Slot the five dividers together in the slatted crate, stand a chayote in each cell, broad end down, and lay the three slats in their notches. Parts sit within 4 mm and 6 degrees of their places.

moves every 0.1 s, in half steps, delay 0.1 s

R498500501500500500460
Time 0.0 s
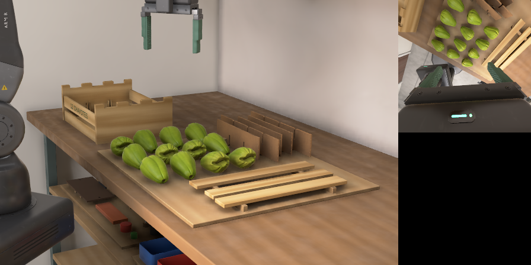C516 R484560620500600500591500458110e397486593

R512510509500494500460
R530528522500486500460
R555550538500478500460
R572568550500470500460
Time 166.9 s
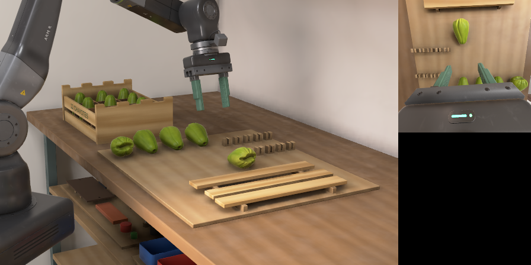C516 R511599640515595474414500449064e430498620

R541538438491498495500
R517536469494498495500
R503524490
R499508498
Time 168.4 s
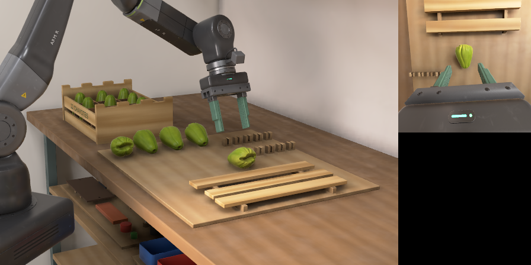C516 R520607626519593468414500449064e437502619

R504538482485498491500
R507550479481498489500
R508550481481498489500
R509548483483498488500
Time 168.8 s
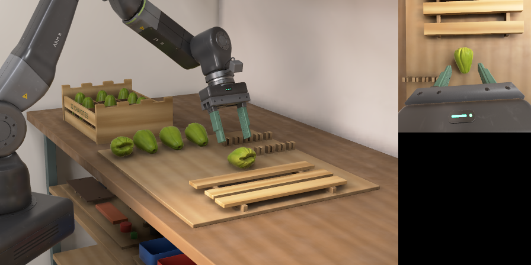C516 R522614623524588460415500448064e441505622

R508544484483498488500
R505534486488498491500
R503520490492498493496
R501506494
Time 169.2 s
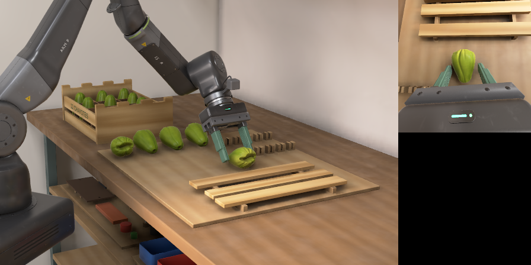C516 R524624620531581450415500447064e447510626

hold
R497498500
hold
R497498500500500500496
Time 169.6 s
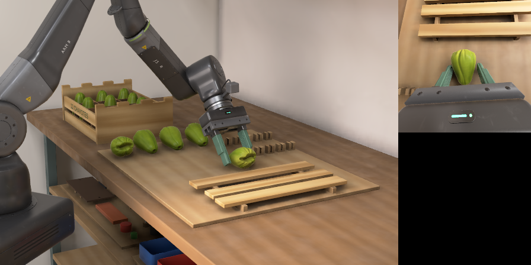C516 R524625620533580449416500446060e448511626

hold
R497498500500500500496
hold
R497498500500500500496
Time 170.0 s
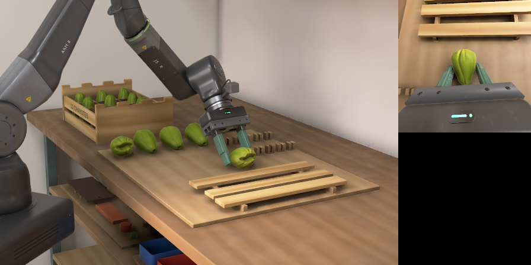C516 R524625620532580449416500446053e448511627

hold
R497498500500500500496
hold
R497498500500500500496
R497498500500500500505
R497496500505500504500
R497490500513502507500
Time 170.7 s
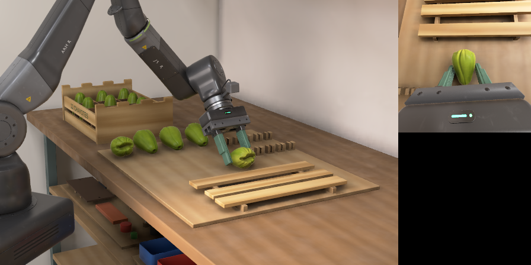C516 R524625620532580449416500446050e448511627

R497484500525502516500
R496478501536500523500
R495478504546500527500
R494482505553504532500
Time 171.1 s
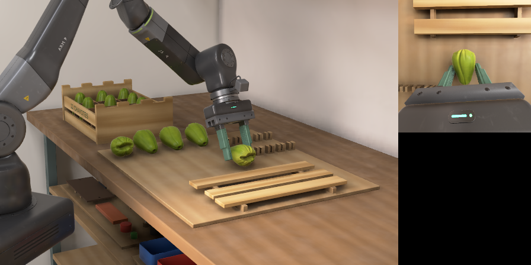C516 R524622620520592468415499447050e446508621

R494484505554504534500
R496484505556504533500
R495482504556506533500
R497484502557506534500
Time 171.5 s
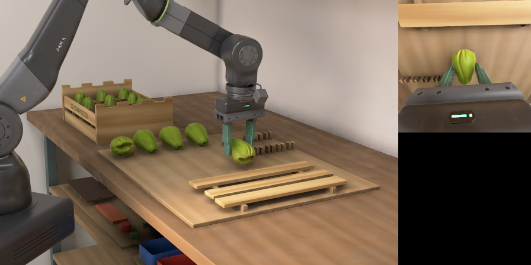C516 R523619621496600507414500449050e449506611

R497484502559506533500
R498484501557506531500
R497486500557504531500
R497492500557502531500
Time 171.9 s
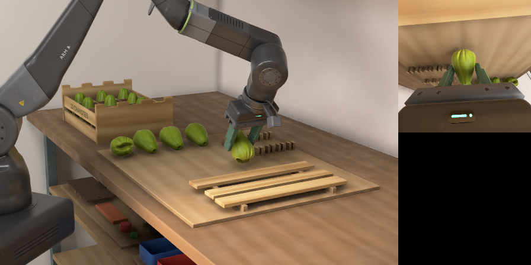C516 R523616622475585547412500453050e459512600

R496500498552502528500
R496506498546502523500
R496506498533500517500
R498506497520500512515
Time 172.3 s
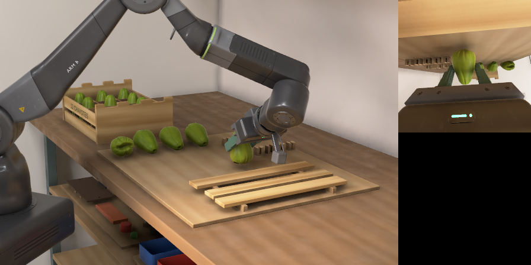C516 R523616622463556574411501454050e470523591

R497502500509500505500
hold
R497498500
hold
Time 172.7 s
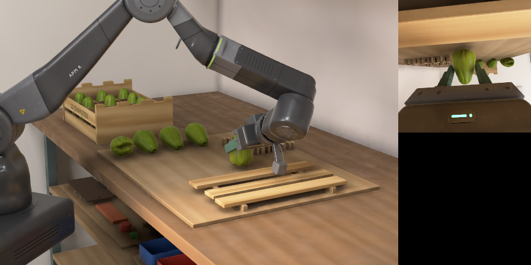C516 R523616622461550577411501454062e474527588

hold
hold
R497498500493500498500
R497496500484500492500
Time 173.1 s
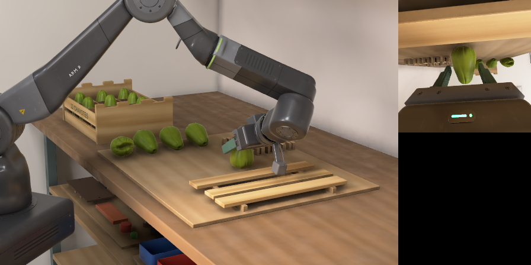C516 R523617622461551577411500454065e474527588

R499492498469498483500
R499494496456494476500
R498494494447480468500
R501494492441462460496
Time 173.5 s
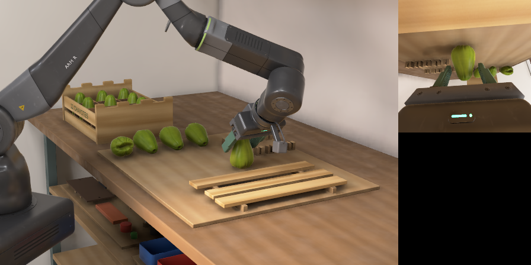C516 R523616621467573560413501451065e467519593

R504494489442440451500
R503494488447422448500
R504494489462412448497
R504494492474408454496
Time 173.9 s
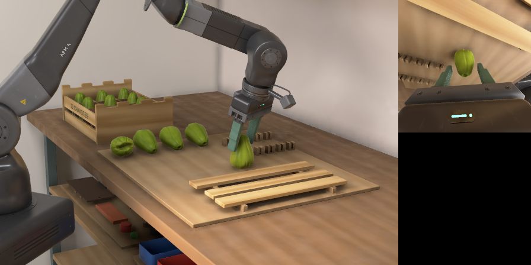C516 R524615619482598513446501416059e456510606

R504498495487406467496
R502500499496406482496
R500502497499414493496
R499500498500426497495
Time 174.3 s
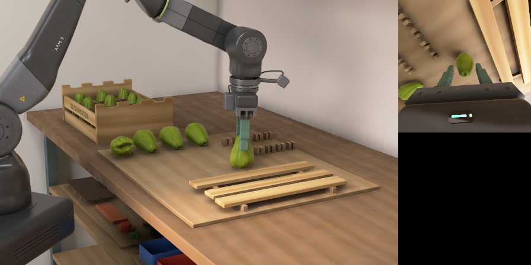C516 R525614618499600500512500401051e448505609

R497502500500448500500
R497502500500468500500
R497500500500484500500
hold
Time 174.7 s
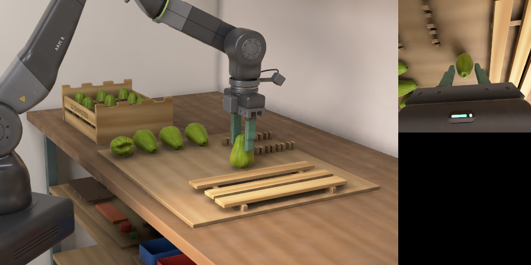C516 R525615618500600500546500411048e448505609

hold
hold
R497498500500500500496
hold
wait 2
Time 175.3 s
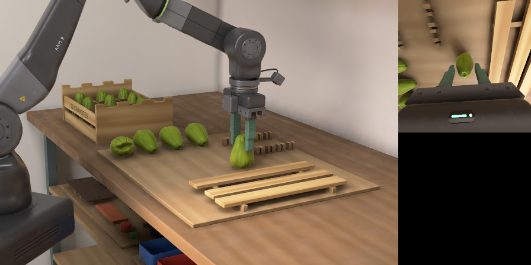C516 R525615618500600500546500411045e448505609

R498500501499502498496
hold
R497498500500500500496
hold
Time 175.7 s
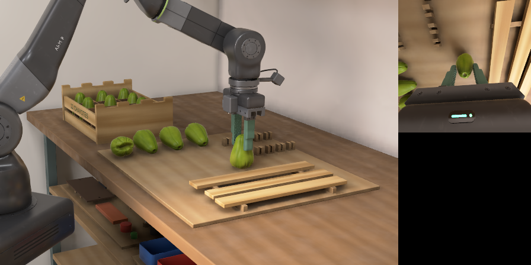C516 R525615618500600500546500411038e448505610

R499498498502500499496
hold
R497482500500500500496
R497456500500500500505
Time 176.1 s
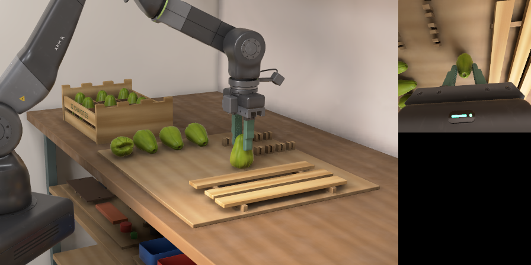C516 R525615618500600500546500411036e448505609

R497424502500494500500
R494398505500482500500
R480390520500468500500
R456404544500454500500
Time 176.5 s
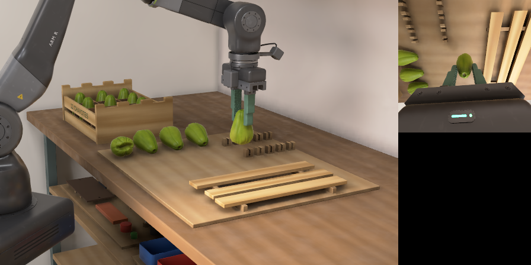C516 R524597619500600500554500416036e442501608

R437434569500450500500
R424468585500454500500
R417490592500456500500
R416498593500458500500
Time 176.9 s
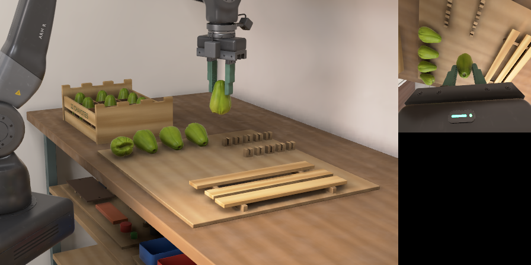C516 R510586634500600500580500439036e428495609

R416500593501460502500
R416500593501460502500
R416500593500458500500
R416500593500458500500
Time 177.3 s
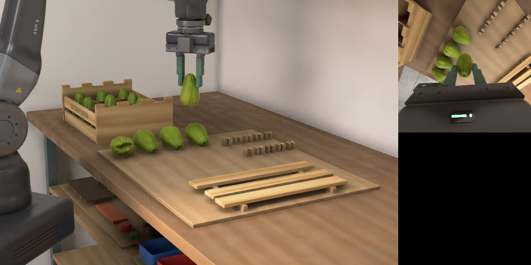C516 R493586655500600500594500467036e418493613

R416500593501460502500
R416500593501460502500
R416500593501460502500
R417500595503460500500
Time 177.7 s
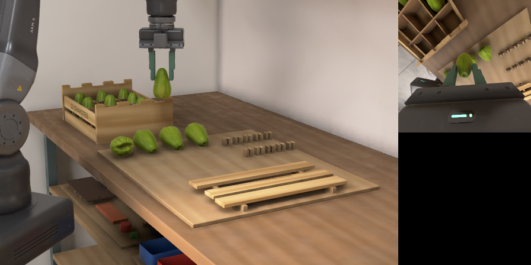C516 R475586675500600500600500497036e412492617

R418500594503458500500
R417500592500458500500
R420500590500460500500
R427500585501464502500
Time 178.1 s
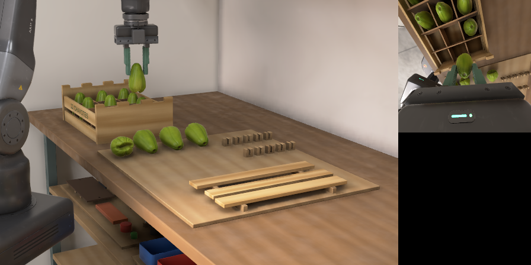C516 R457587695500600500596500528036e407493625

R440500567501472502500
R460500543501480502500
R479498522
R493498508500496500500
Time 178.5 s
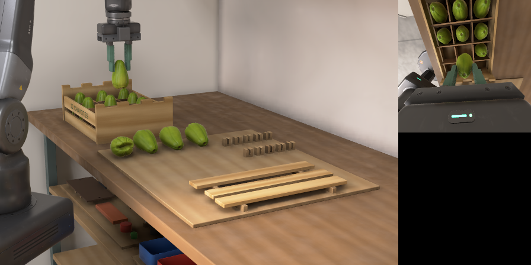C516 R446587708500600500589500546036e404496632

R498498501
hold
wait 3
R502500496
hold
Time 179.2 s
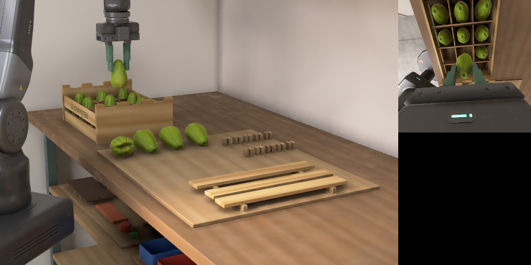C516 R445587709500600500588500547036e403496633

hold
hold
R500524500
R500550500503500500500
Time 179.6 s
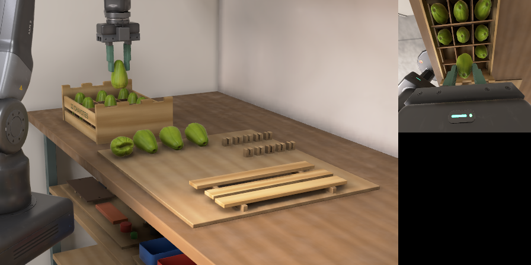C516 R446588709500600500588500547036e404496633

R500564500
R500562497
R500562497
R499560498
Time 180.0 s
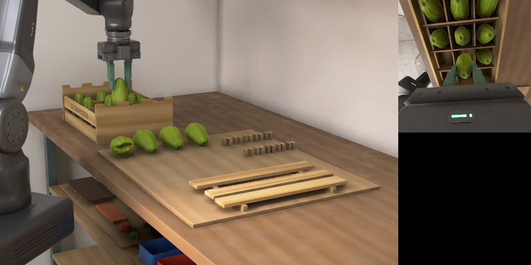C516 R446602709500600501588500547036e405498637

R499552498
R499546498
R500534497
R500524497500500500510
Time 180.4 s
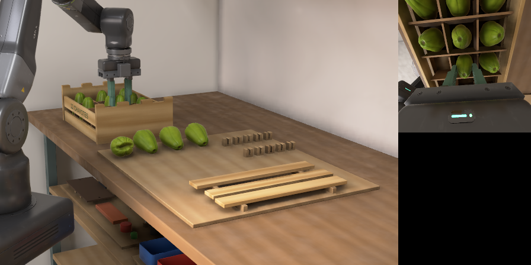C516 R446613709500600501588500547036e407501642

R499510498500500500508
R499502498
hold
hold
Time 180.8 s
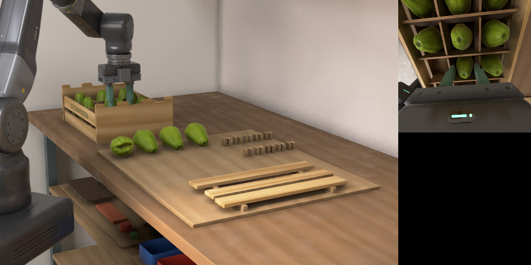C516 R446615709500600501588500547046e407502644

hold
hold
hold
R499470498
R501438494
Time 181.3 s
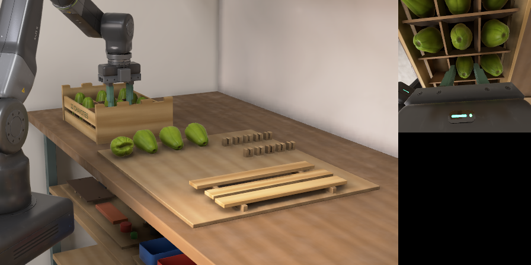C516 R446615709500600501588500547044e407502644

R507412479507500502500
R517410459512498506517
R529438427515498509500
R538478399515498509500
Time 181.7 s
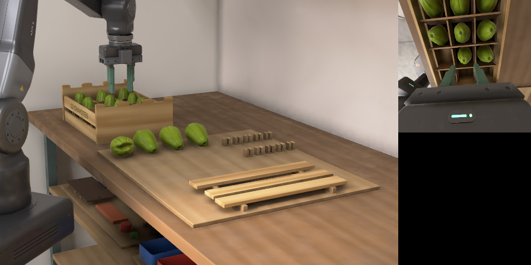C516 R447599705498600505588499547044e406496633

R544500387513498507500
R544504384513498507500
R544504384513498507500
R544506384512498506500
